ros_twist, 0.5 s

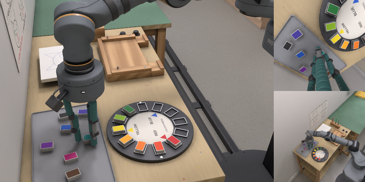R 684 71 765, 0 0 -100, -100 1 0, 33. Camera 690 660 1321, -18 -79 -59, -98 22 0

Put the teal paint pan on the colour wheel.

twist: {linear: {x: 0.000, y: 0.000, z: -0.002}, angular: {x: 0.00, y: 0.00, z: 0.00}}
gripper: {position: 0.021}
